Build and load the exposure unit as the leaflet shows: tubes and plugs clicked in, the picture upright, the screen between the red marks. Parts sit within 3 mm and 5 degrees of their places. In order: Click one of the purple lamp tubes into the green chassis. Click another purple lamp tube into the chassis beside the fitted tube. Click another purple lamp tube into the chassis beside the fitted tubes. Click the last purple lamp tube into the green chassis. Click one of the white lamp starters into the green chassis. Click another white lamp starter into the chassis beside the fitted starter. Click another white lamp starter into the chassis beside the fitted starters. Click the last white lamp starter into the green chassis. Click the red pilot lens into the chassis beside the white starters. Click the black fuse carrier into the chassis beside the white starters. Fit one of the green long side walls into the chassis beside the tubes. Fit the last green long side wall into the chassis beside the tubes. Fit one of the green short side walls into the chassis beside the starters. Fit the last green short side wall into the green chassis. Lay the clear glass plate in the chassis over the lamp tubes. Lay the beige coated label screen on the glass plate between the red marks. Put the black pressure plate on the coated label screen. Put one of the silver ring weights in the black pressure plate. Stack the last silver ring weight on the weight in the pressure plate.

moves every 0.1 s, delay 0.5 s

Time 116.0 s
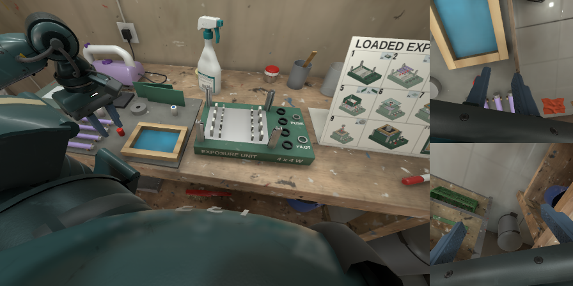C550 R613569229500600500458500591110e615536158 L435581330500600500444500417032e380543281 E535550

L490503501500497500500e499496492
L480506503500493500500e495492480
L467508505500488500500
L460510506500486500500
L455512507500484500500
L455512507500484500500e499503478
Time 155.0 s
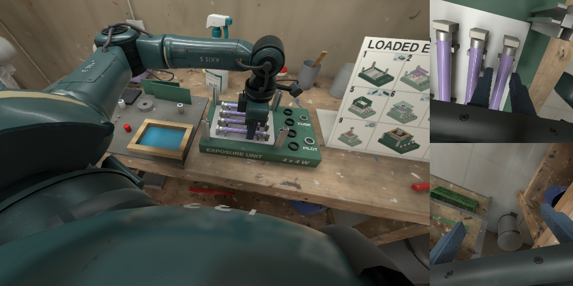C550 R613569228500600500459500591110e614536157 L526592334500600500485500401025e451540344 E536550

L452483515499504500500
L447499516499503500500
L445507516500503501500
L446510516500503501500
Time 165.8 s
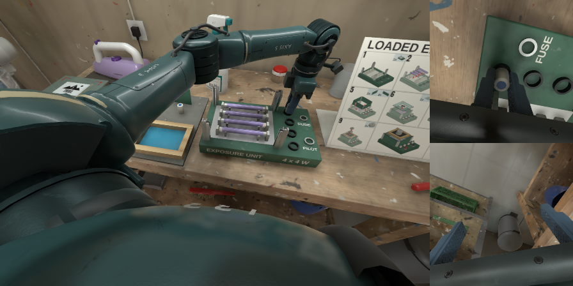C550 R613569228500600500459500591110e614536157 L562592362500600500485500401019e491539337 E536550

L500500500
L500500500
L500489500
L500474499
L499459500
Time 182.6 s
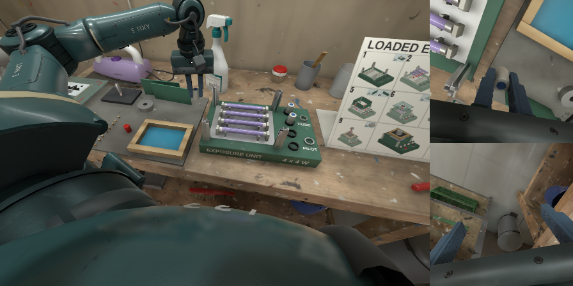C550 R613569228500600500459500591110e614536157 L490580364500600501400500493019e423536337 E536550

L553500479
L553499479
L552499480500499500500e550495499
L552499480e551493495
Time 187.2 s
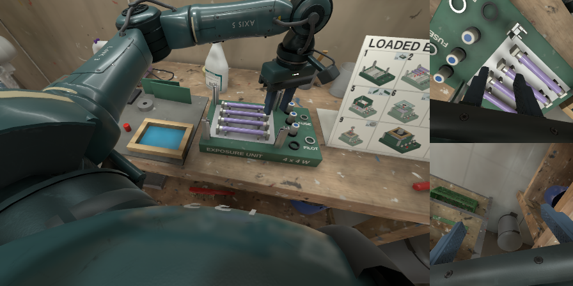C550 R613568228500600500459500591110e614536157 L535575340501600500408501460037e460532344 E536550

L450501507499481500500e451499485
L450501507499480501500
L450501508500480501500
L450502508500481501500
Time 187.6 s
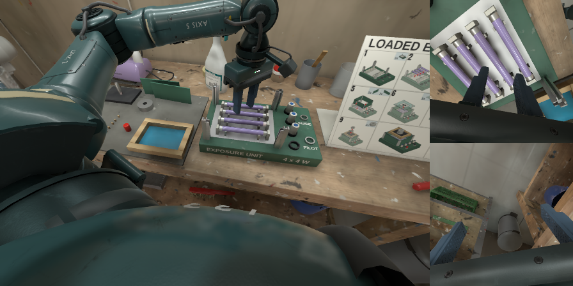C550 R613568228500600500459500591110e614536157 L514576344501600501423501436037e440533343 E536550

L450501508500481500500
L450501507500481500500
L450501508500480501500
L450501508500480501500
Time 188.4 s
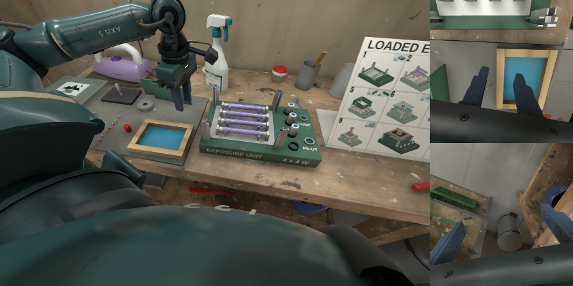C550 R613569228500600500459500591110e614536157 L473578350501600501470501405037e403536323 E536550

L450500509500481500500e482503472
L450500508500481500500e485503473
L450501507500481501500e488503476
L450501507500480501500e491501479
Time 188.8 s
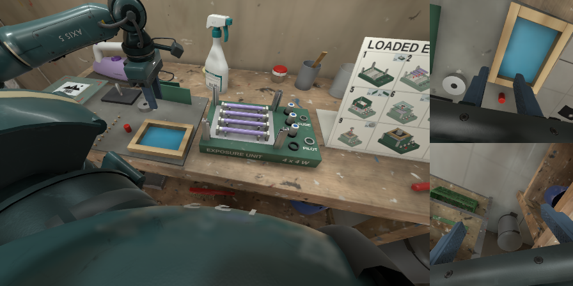C550 R613569228500600500459500591110e614536157 L452578353500600501497501400037e392537309 E536550

L450501508500480501500e493501481
L450501508500481500500e495502483
L450502508500481500500e495501486
L450501508500481500500e497501490
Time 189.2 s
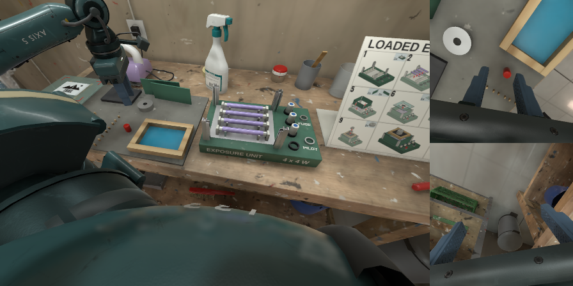C550 R613569228500600500459500591110e614536157 L434578356501600500521500402037e387537300 E536550

L450501508500480501500
L451501508500481501500
L451501508500481501500
L450500508500481501500
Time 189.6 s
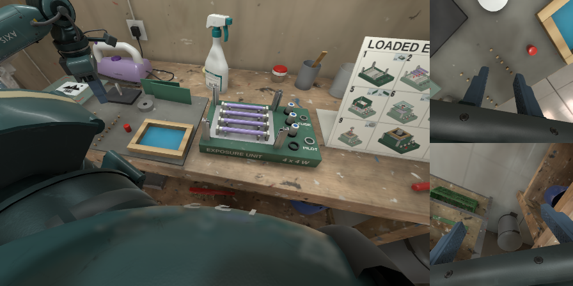C550 R613569228500600500459500591110e614536157 L410579360501600500551500414037e383538291 E536550

L451501508501481501500e501500506
L455502507501482501500e502501508
L462504506500485501500e503501510
L476509504500491500500
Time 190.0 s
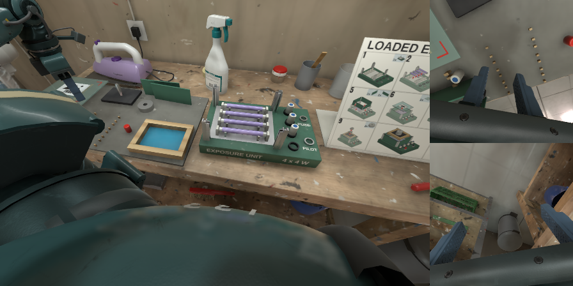C550 R613569228500600500459500591110e614536157 L389579363500600499573499431037e382538289 E536550

L490513502500496500500
L499511501
L501506500
L501502500
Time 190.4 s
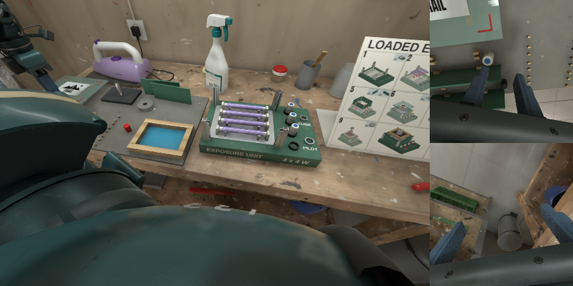C550 R613569228500600500459500591110e614536157 L373580365500600500587500450037e383537291 E536550

L500501500
hold
hold
L500508501501500500496
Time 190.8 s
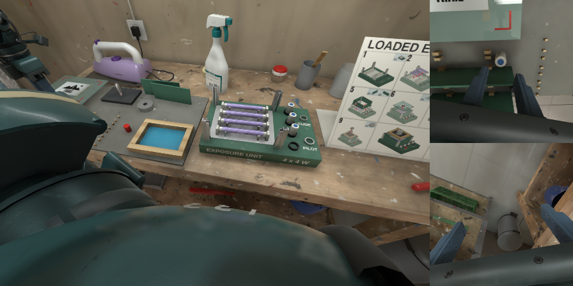C550 R613569228500600500459500591110e614536157 L368584366500600499590499455037e384538293 E536550

L500516502
L500521502
L500522502
L500521501
L499518501
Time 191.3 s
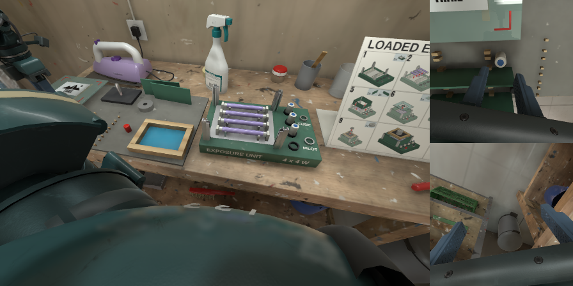C550 R613569228500600500459500591110e614536157 L368585366500600500589500455034e383538293 E536550

L500514500
L500511500
L500506500
hold
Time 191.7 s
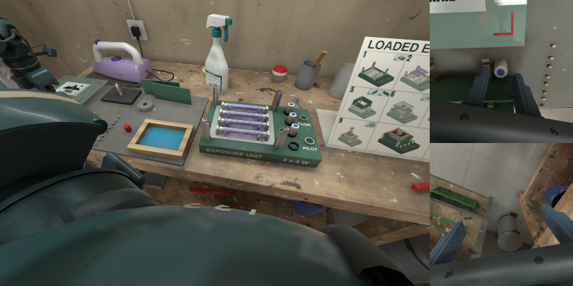C550 R613569228500600500459500591110e614536157 L368594367500600500590500455033e383538293 E536550

hold
L500500500500500500467
hold
hold
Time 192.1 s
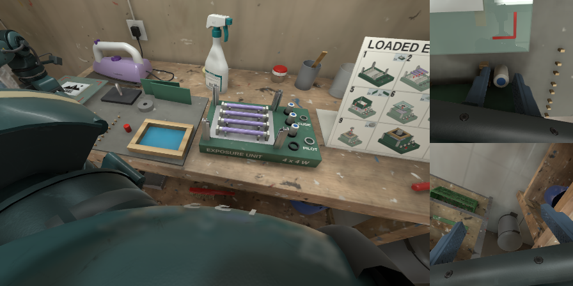C550 R613569228500600500459500591110e614536157 L368599367500600500590500455033e384538293 E536550

hold
hold
hold
hold
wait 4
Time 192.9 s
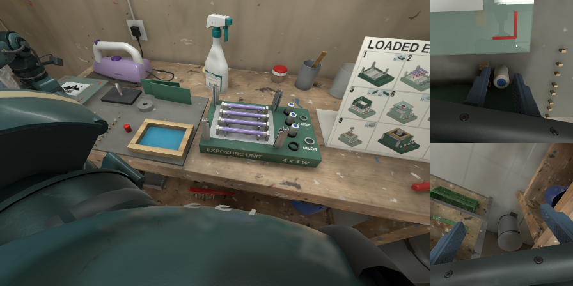C550 R613569228500600500459500591110e614536157 L368599367500600500590500455024e384538293 E536550

hold
L500488500e500502498
L501474500e499500499
L502459500e500498499
L505452499e500496501
L519455496500501500500e498497498
L535465492500503500500e497499493
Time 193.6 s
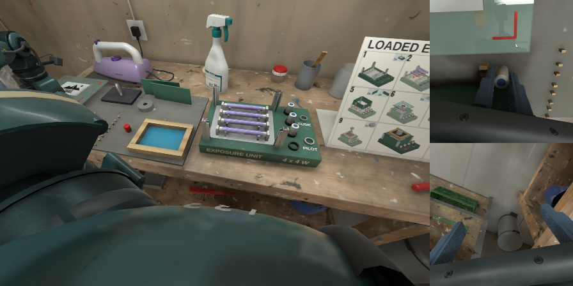C550 R613569228500600500459500591110e614536157 L368599367500600500590500455019e384539293 E536550

L547479489500504500500e495497490
Re500499499 L553490488499504500500e497493490
L555496488499504499500
L556498487499504499500e499492495
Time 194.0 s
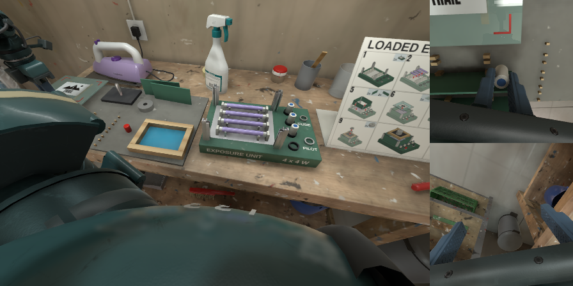C550 R613569228500600500459500591110e614536157 L370582367500600501589500455019e383538293 E536550

L557497487500504499500
L557497487500504499500
L557497488500504499500
L556498488499504499500
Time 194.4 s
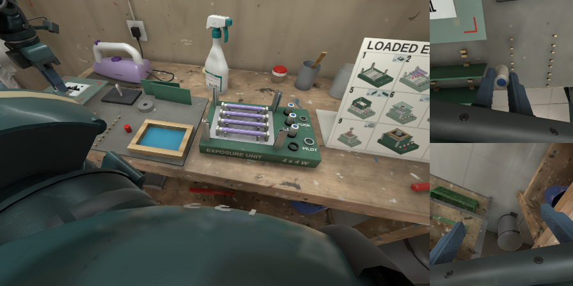C550 R613569228500600500459500591110e614536157 L389574362499600501587501450019e382536289 E536550

L556498487499504500500
L556497487499504500500
L556497487500504499500e512505528
L556496488500504499500
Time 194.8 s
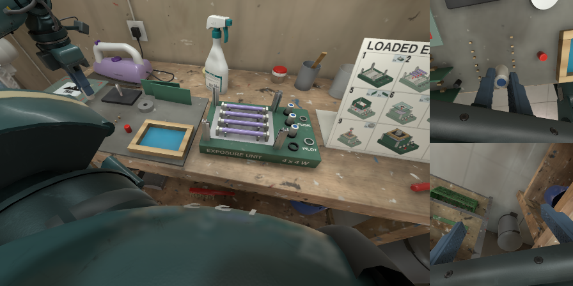C550 R613570228500600500459500591110e614536157 L412573357500600501584501446019e383534290 E536550

L555496488500504499500
L555497488499504500500
L555497487499504500500
L556497487500504500500
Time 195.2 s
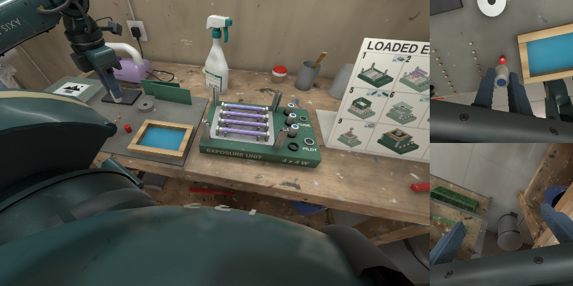C550 R613570228500600500459500591110e614536157 L435571352499600501581501441019e386535300 E536550

L555496488500504499500
Re500500501 L555496488500504499500e541499537
L555496488500504499500e545496534
L555496488500504500500
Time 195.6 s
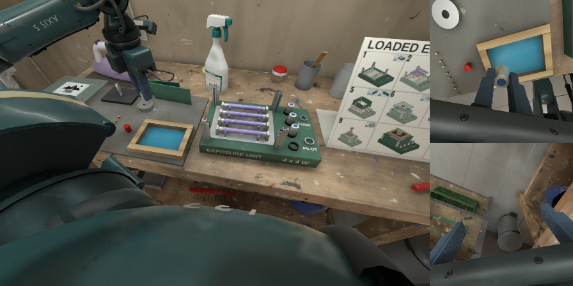C550 R613569228500600500459500591110e614536157 L455570347500600501578500437019e393535311 E536550

L555497487500504500500
L555497488500504499500e553493523
L555497488500504499500e553488518
L555496488500504499500e553483513
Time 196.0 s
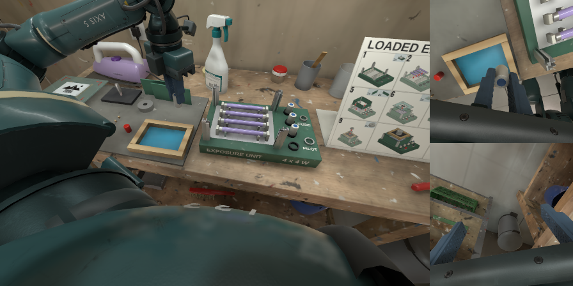C550 R613569228500600500459500591110e614536157 L481568341500600500573500432019e413536331 E536550

L555497488500504500500e554485509
L556496488500504500500
L556496487500504499500e554488501
L555497487500504499500e552483496
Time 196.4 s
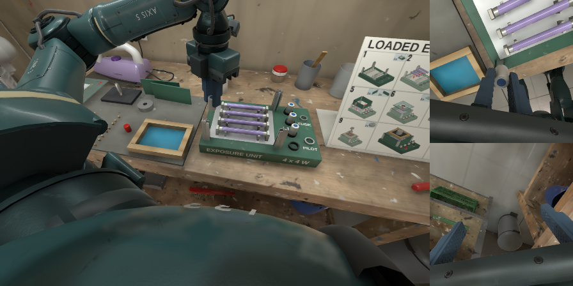C550 R613569228500600500459500591110e614536157 L501567337500600500570500428019e429534340 E536550

L554498488500504499500e552485492
L553502488500504499500
L545517490501504499500
L533534493
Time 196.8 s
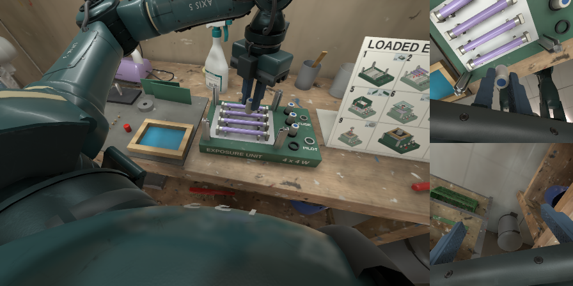C550 R613569228500600500459500591110e614536157 L524565332499600500565500424019e452528344 E536550

L518543497
L506544500500501500500
L500535500
L499523500
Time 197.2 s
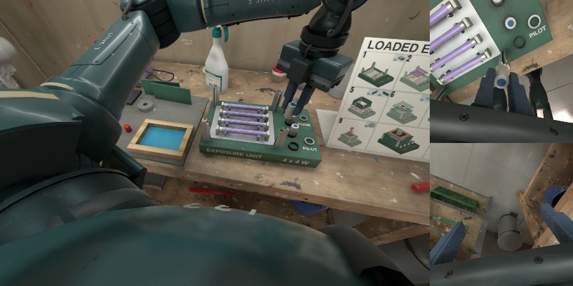C550 R613569228500600500459500591110e614536157 L550565326500600500560500420019e478524340 E536550

L499511500
L499506500
L500503500
L500501500
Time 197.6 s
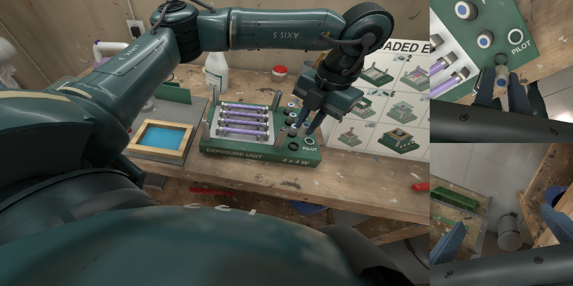C550 R613569228500600500459500591110e614536157 L556580324500600500559500419019e483530340 E536550

hold
hold
hold
L500504500500500499500
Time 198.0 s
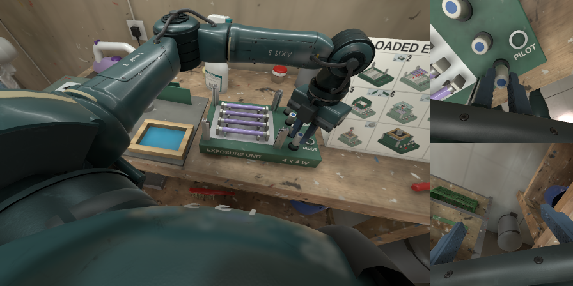C550 R613569228500600500459500591110e614536157 L556587324500600500559500419019e482534340 E536550

L500509500
L499512500
L500512500
L500512500
L500514500
L500515500
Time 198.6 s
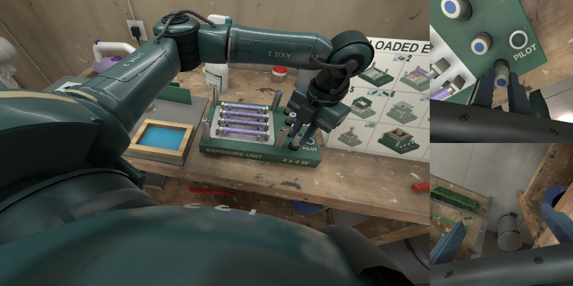C550 R613569228500600500459500591110e614536157 L556588325501600500559500419019e482535340 E536550

L500514500
L500509500
L500504500
L500500500
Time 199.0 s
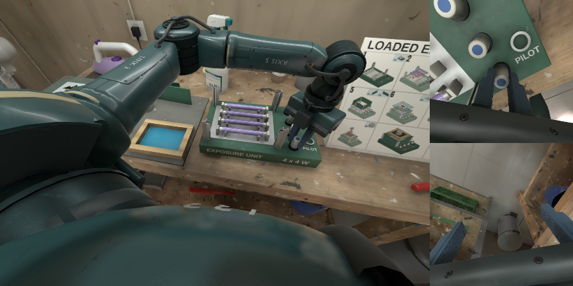C550 R613569228500600500459500591110e614536157 L556591325501600500559500419019e482536341 E536550

L500498500
L500497500
hold
hold
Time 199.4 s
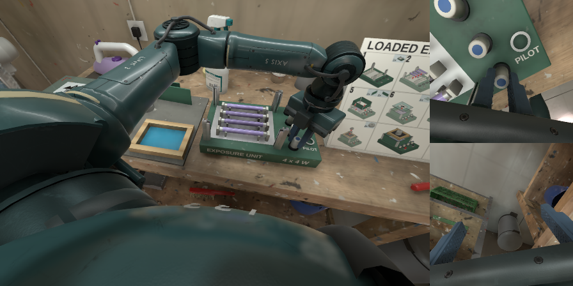C550 R613569228500600500459500591110e614536157 L556591325501600501559500419019e482536341 E536550

L500498500500500500514
L500499500
hold
L500499500
L500489500
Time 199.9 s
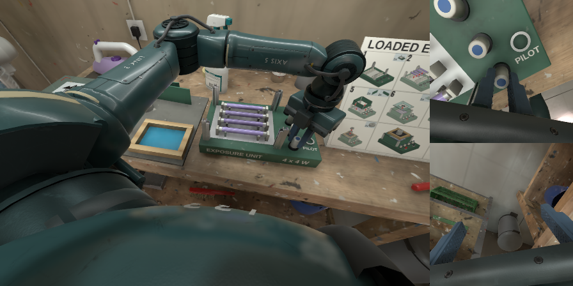C550 R613569228500600500459500591110e614536157 L556591324501600500559500419019e482536340 E536550

L500476500
L499461500
L496452501
L486449503500499500500
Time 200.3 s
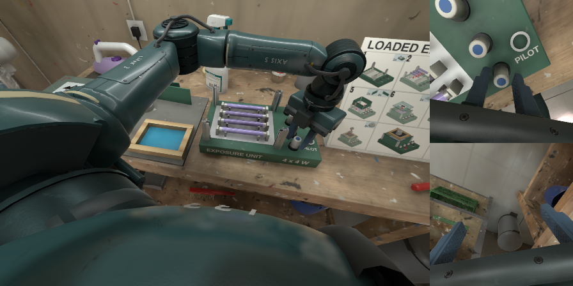C550 R613569228500600500459500591110e614536157 L556590325501600500559500419033e482536340 E536550

L473455505500498500500
L460471508500498501500
L450486510499497501500
L446500511499497500500
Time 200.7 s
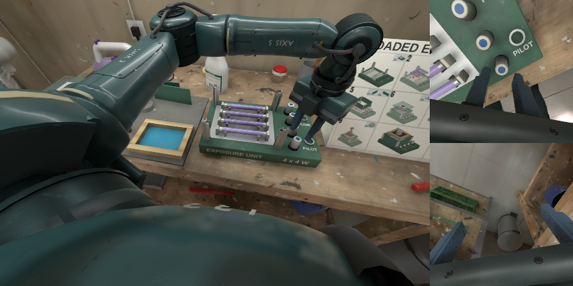C550 R613569228500600500459500591110e614536157 L556578325501600500559500419033e482532340 E536550

L445508510500497500500
L445512510500498501500
L446512510500498501500
L446512511499497501500
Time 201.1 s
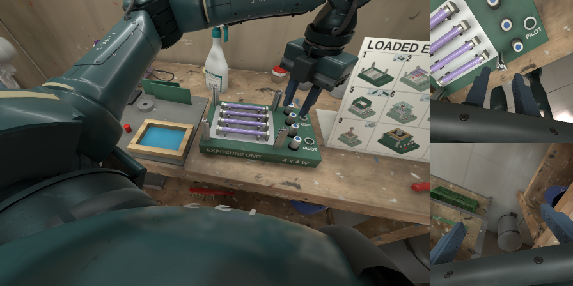C550 R613569228500600500459500591110e614536157 L540562328501600501561500421033e468524343 E536550

L445512511499497501500e443507486
L445511511500497501500
L446511510500497500500
L446512510
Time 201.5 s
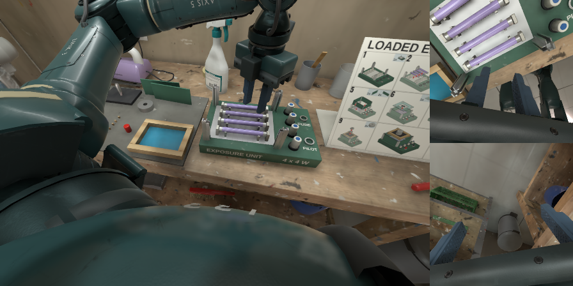C550 R613569228500600500459500591110e614536157 L518566332501600501564500423033e444528343 E536550

L445512511500498501500
L445511511500497501500
L446511510500497501500
L446511510500497500500
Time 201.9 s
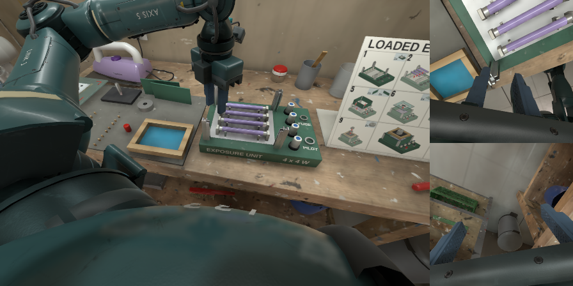C550 R613569228500600500459500591110e614536157 L495570337501600500567500426033e421531336 E536550

L446511510500497500500
L446511511
L446511511500498501500
L446512511500497501500
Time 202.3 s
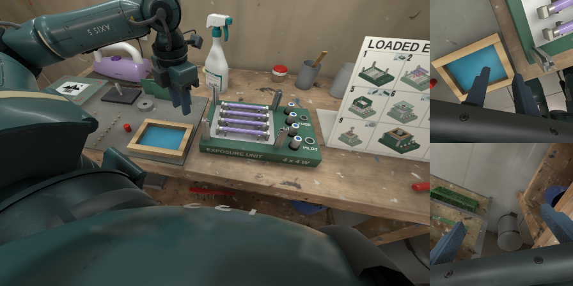C550 R613569228500600500459500591110e614536157 L472575341501600500570500429033e401536321 E536550

Re500499500 L447513510500497501500e484504466
L455519509500498500500e489504472
L466524507500498500500e493503479
L479523504
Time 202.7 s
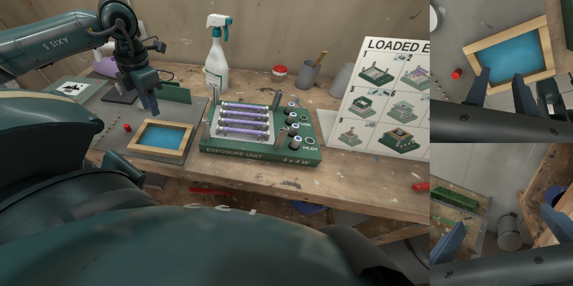C550 R613569228500600500459500591110e614536157 L450580345501600500572500431033e388537303 E536550

L491517502
L498511500
L500507500
hold
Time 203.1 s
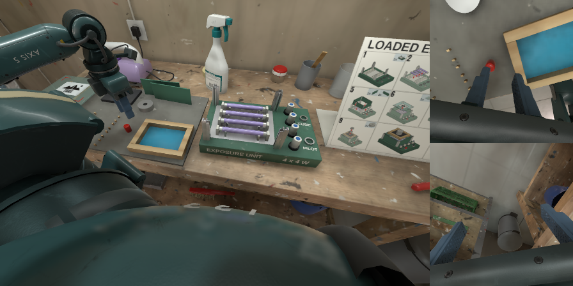C550 R613569228500600500459500591110e614536157 L432586349501600500575500433033e384538293 E536550

hold
hold
L500508499500500500497
L500517498
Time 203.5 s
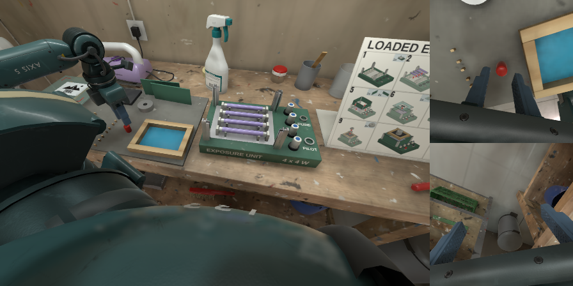C550 R613569228500600500459500591110e614536157 L428593350500600500575500434033e382539290 E536550

L499519498
L499515499
L500508499
L500503500
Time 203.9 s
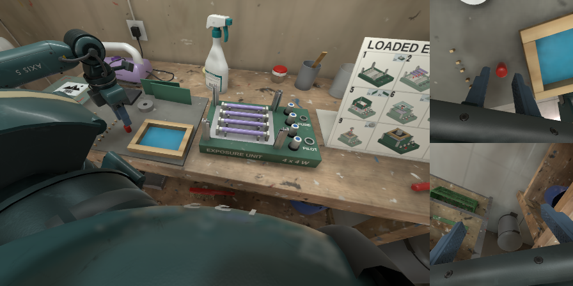C550 R613569228500600500459500591110e614536157 L429594350500600500575500434033e382539290 E536550

hold
L500500500500500500470
hold
hold
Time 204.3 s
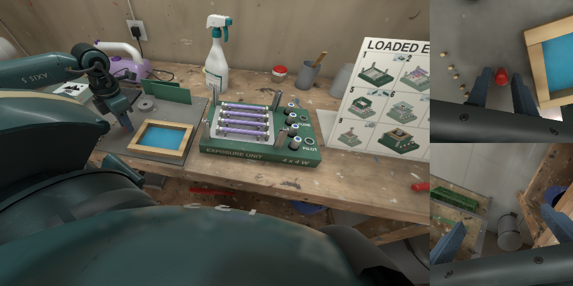C550 R613569228500600500459500591110e614536157 L428601349500600500575500434030e382538290 E536550

hold
hold
hold
hold
hold
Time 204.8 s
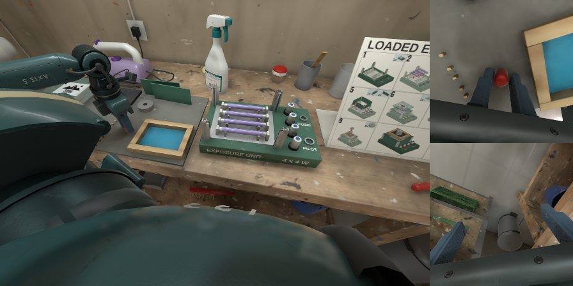C550 R613569228500600500459500591110e614536157 L428601349500600500575500434021e382538290 E536550

L500488500
L501474500
L505460500e501503503
L511453499e502504508
L522453497e506503518
L534459495
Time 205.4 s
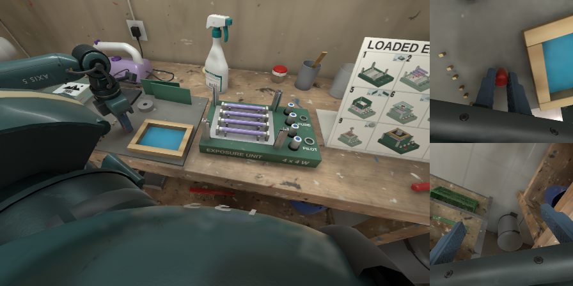C550 R613569228500600500459500591110e614536157 L428600349500600500575500434017e382538289 E536550

L545471494
L552482493500499500500
L555492492
L556496492
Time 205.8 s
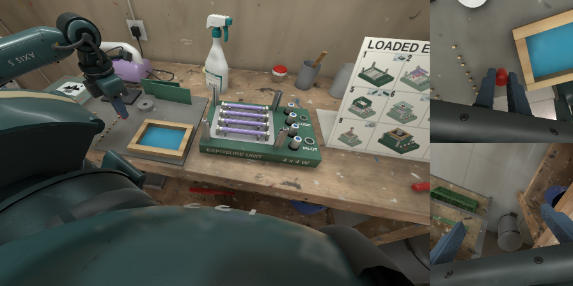C550 R613569228500600500459500591110e614536157 L433582348500600500575500434017e383539292 E536550

L556498493
L556498492
L556499492500499499500
L556499492e544493536
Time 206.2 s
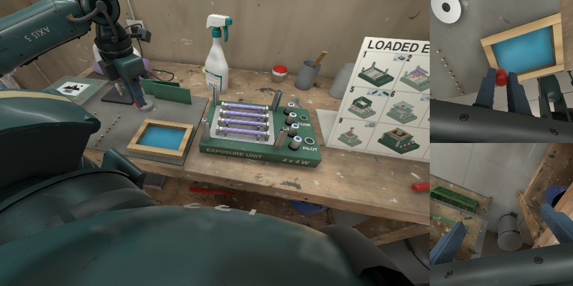C550 R613569228500600500459500591110e614536157 L450573346500600501576501435017e388538304 E536550

L557498493e548492534
L556498493e551492530
L556498492e554493526
L556498492500499500500e555494522
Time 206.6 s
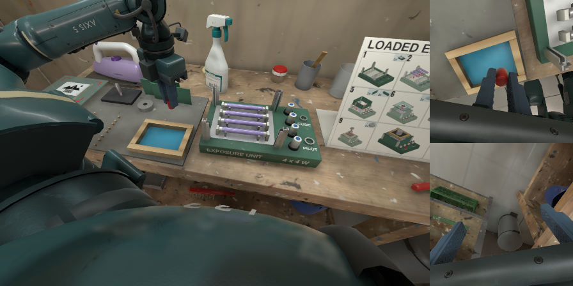C550 R613569228500600500459500591110e614536157 L474572342500600500576500435017e401536321 E536550

L556498492e555493517
L556499492
L556498492
L556498492
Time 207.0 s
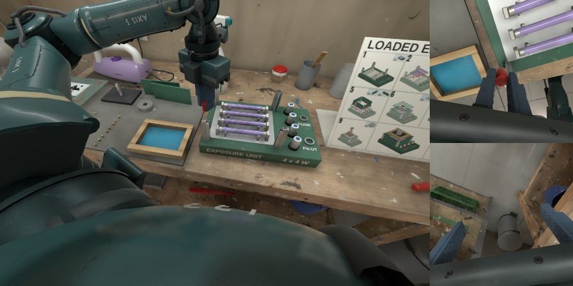C550 R613569228500600500459500591110e614536157 L500571339500600500576500435017e426532338 E536550

L556498492500499499500
L555498492
L556499492
L556502493501500499500
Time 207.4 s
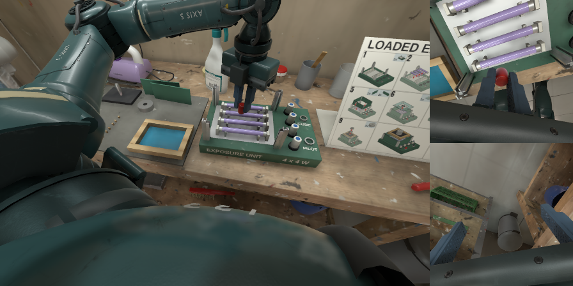C550 R613569228500600500459500591110e614536157 L523570335500600500577500436017e450529344 E536550

L553512493
L546523494
L534534496
L521538498
